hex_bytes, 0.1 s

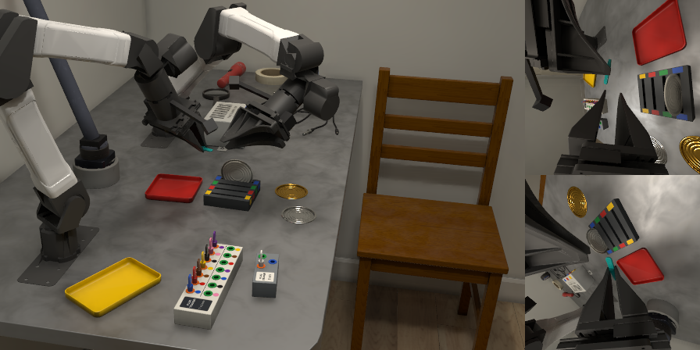R -111 524 1214, 28 86 42, -54 50 -68, 8. L -58 518 1227, -64 58 -51, 38 81 45, 22. Camera 656, 1 43 90, 100 -2 0

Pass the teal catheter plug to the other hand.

800800800800800800FFF81B7C88427CA81F7FCB48
